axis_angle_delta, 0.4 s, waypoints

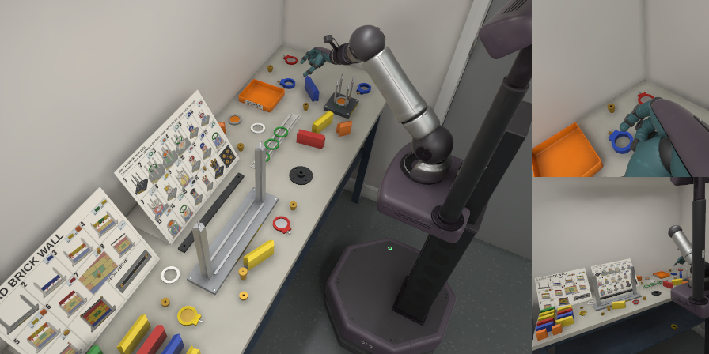R 626 -299 156, 57 41 -71, 59 -81 1, 42, tips 15 7 124, 15 86 125, 6 43 74, -10 41 66, -21 39 60. Base. Camera 1 1083 1258, 32 -56 -76, -86 -50 0

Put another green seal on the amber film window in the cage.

position: 3.8 7.3 -1.8; rotation: -0.03 -0.01 1.00 21.5; gripper: 4.2; thumb: 0.0 0.0 0.0; index: 0.0 0.0 0.0; middle: 0.0 0.0 -0.1; ring: 0.0 0.0 0.0; little: -0.1 0.0 -0.1
base: 0.0 0.0 0.0
